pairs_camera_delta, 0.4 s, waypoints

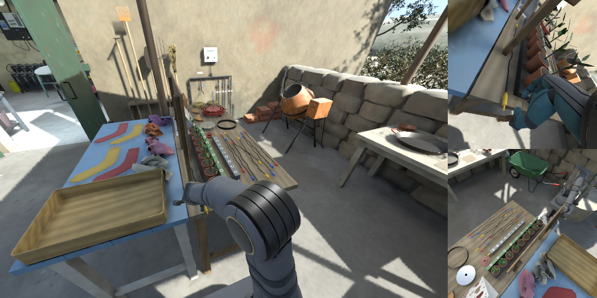R -84 245 697, 7 85 53, 12 -53 84, 14, tips 14 20 90, 15 55 91, 5 37 62. Base. Head -20 34. Camera 1512, 0 -82 -57

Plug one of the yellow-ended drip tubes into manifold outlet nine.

position x=-3 y=-2 z=+3 rotation rx=+0.1 ry=+19.2 rz=+9.3 grip=-2 thumb thumb_x=+0 thumb_y=+3 thumb_z=+0 index index_x=+0 index_y=+1 index_z=+1 middle middle_x=+0 middle_y=+0 middle_z=-2 | base forward=+0 left=+0 turn_left=-0.1
